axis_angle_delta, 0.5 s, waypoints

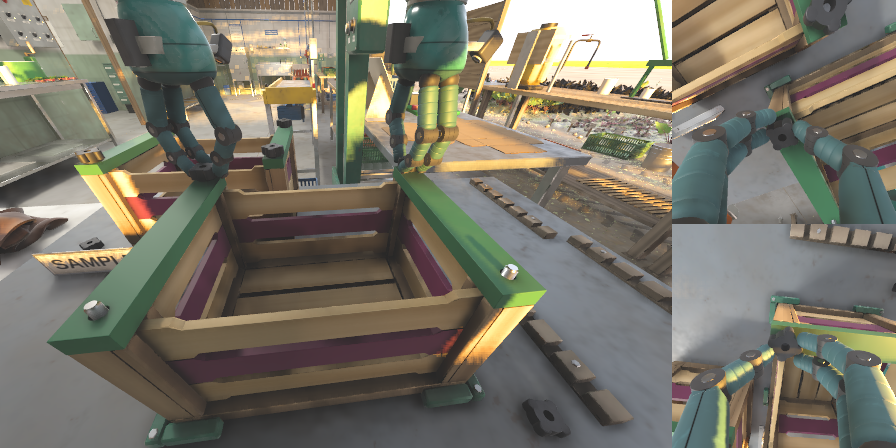R 502 -25 192, 0 0 -100, -90 -44 0, 19, tips 0 -17 145, 12 21 147, -12 17 146. L 434 224 191, 0 0 -100, -21 -98 0, 18, tips 0 17 145, 12 -16 146, -12 -21 146. Base. Head 10 36. Camera 194 16 297, 79 14 -59, 18 -98 0

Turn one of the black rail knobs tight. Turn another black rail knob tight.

right position: 0.6 -0.2 0.0; rotation: 0.00 0.00 -1.00 64.7; gripper: 1.9; thumb: 0.0 0.0 -0.1; index: 0.0 -0.1 -0.1; middle: 0.0 0.1 0.0
left position: -0.6 -0.4 0.0; rotation: 0.00 0.00 -1.00 64.2; gripper: 0.3; thumb: 0.0 -0.3 -0.1; index: 0.0 0.1 -0.1; middle: 0.0 0.3 -0.1
base: 0.0 0.0 0.0
